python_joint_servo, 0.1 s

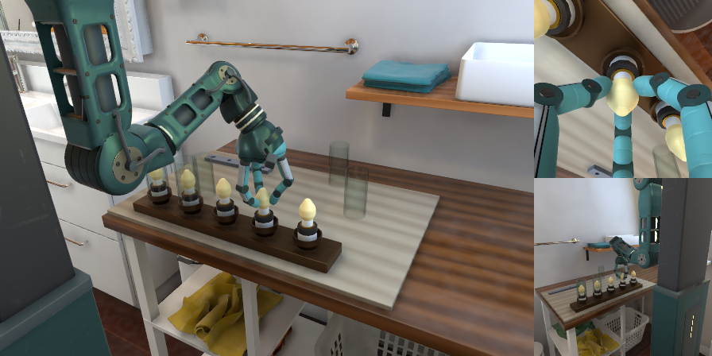R joints 0 -8 117 -38 -94 -114, 346 -67 122, 1 0 -100, -29 96 0, 24, tips 0 -21 151, 17 10 151, -18 10 151. Torso joints 831. Base. Camera -256 -492 528, 74 51 -44, 55 -84 -4
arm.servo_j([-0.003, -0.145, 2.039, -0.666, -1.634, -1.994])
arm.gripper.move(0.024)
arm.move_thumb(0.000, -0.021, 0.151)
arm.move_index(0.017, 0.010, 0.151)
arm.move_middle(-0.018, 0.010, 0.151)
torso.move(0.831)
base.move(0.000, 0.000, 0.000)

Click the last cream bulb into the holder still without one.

arm.servo_j([-0.003, -0.145, 2.055, -0.666, -1.649, -2.005])
arm.gripper.move(0.009)
arm.move_thumb(0.000, 0.003, 0.138)
arm.move_index(-0.012, -0.007, 0.131)
arm.move_middle(0.012, -0.008, 0.130)
